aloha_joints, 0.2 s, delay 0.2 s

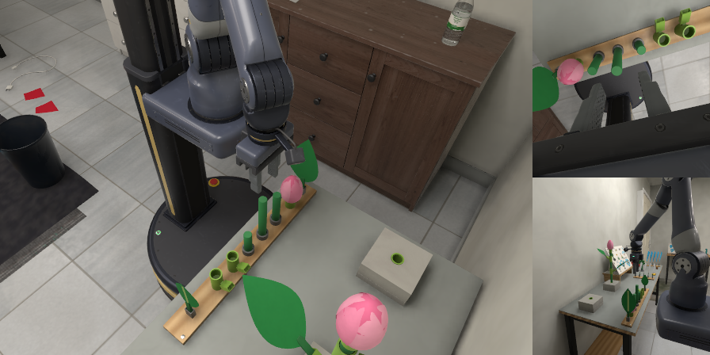R joints 32 19 110 0 51 -30, 344 -175 254, 0 0 -100, -2 -100 0, 42. Torso joints 544. Base. Camera 641 -575 850, -38 52 -77, 79 61 2
[0.551, 0.334, 1.919, -0.003, 0.884, -0.529, 0.39, 0.544, 0.000, 0.000, 0.000]

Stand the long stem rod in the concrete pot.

[0.546, 0.433, 1.995, -0.004, 0.709, -0.532, 0.39, 0.544, 0.000, 0.000, 0.000]
